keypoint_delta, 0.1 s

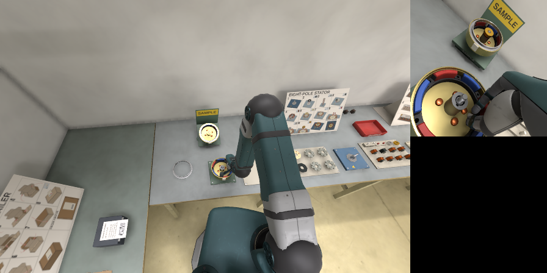R 136 900 413, -2 100 -2, -8 1 100, 0, tips 15 36 124, 16 58 126, 6 43 74. Base. Head 14 55. Camera 1758, 0 82 57, 100 0 0

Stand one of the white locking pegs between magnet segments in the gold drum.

R500500500500500496500500504t500498500i500503500m500500500 B500500500
